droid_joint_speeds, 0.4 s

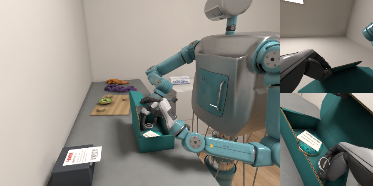R joints 61 34 -85 121 22 -80 73, 422 -67 18, 1 0 -100, 97 26 1, 42, tips 15 17 124, 21 74 125, 5 73 125. L joints 8 18 -21 105 -20 33 50, 474 56 193, 64 -77 -5, -7 0 -100, 1, tips 17 -41 123, 21 -54 126, 3 -60 127. Torso joints 321. Base. Camera 645 626 443, -24 -92 -32, -96 26 -3

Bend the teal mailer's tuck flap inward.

[0.01, 0.01, 0.02, 0.06, 0.02, -0.05, 0.01, 0.52, -0.006, -0.033, 0.004, 0.001, 0.025, 0.003, -0.001, 0.014, 0.002, 0.06, 0.43, -0.21, 0.65, 0.12, -1.02, 0.46, 0.94, -0.004, 0.034, 0.012, 0.001, -0.030, 0.010, -0.003, -0.033, 0.011, 0.001, 0.000, 0.000, 0.000]
